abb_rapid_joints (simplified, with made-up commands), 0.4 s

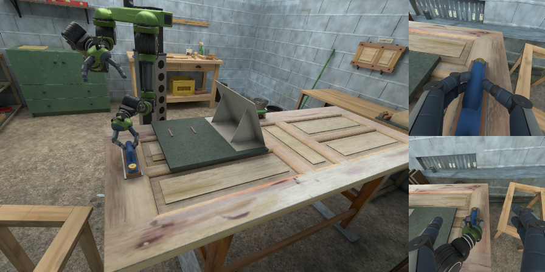R joints -50 64 62 53 -86 68, 499 466 1156, 32 75 -57, 92 -39 0, 124, tips 0 -71 146, 12 70 147, -12 70 146. L joints 38 5 114 18 -57 94, 517 600 885, 33 78 -53, 91 -40 -3, 18, tips 0 16 142, 12 -17 145, -12 -21 146. Torso joints 496. Base. Camera 904 1234 1373, -73 -47 -51, -58 81 10
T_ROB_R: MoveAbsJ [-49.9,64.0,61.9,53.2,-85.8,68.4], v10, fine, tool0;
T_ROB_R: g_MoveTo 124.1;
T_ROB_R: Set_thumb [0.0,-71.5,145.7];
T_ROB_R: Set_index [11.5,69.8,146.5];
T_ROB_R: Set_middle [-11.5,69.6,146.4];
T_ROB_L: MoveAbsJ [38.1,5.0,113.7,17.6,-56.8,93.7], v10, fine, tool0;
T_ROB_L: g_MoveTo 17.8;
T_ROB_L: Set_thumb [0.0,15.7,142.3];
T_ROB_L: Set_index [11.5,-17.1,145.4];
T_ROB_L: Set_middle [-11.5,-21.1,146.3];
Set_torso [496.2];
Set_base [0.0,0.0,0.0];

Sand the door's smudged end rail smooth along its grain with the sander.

T_ROB_R: MoveAbsJ [-49.9,64.2,61.5,53.2,-85.7,68.3], v10, fine, tool0;
T_ROB_R: Set_thumb [0.0,-71.4,145.8];
T_ROB_R: Set_index [11.5,70.4,146.4];
T_ROB_R: Set_middle [-11.5,70.0,146.2];
T_ROB_L: MoveAbsJ [27.4,-13.4,132.0,6.4,-56.0,105.7], v400, fine, tool0;
T_ROB_L: g_MoveTo 2.6;
T_ROB_L: Set_thumb [0.0,-6.8,131.8];
T_ROB_L: Set_index [11.5,2.8,137.3];
T_ROB_L: Set_middle [-11.5,2.2,137.0];
